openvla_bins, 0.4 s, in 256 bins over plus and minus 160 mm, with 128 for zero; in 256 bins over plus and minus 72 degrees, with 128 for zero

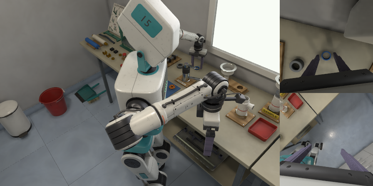R 251 164 829, 11 74 67, -20 67 -71, 128. L 472 -219 1828, 12 74 67, 86 26 -44, 61. Base. Camera 1133, -11 -74 -67

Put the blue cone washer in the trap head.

128 128 128 128 128 128 255 128 130 130 128 128 128 122 128 128 128
